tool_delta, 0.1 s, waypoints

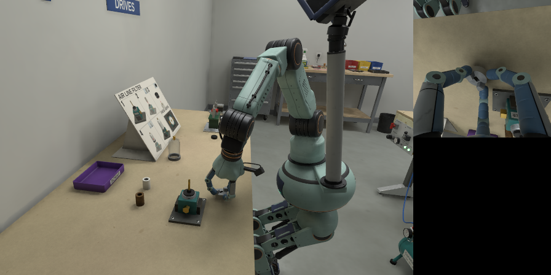R 73 470 684, -7 98 20, -67 10 -73, 33, tips 0 -29 146, 15 8 143, -22 17 146. Base. Camera 497, 2 38 92, 100 -4 0

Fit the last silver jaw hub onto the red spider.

R499499493500501499485t500509497i500500500m506487496 B500500500
